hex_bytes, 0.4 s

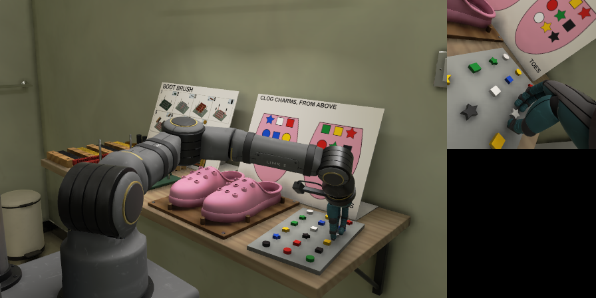R 272 408 867, 0 100 0, 52 0 85, 23, tips 13 21 104, 20 58 105, 5 57 105. Base. Camera 420, 1 24 97, 100 -3 0

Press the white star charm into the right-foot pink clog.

800800800800800800FD17FF8198038007D28008007C8801800800800
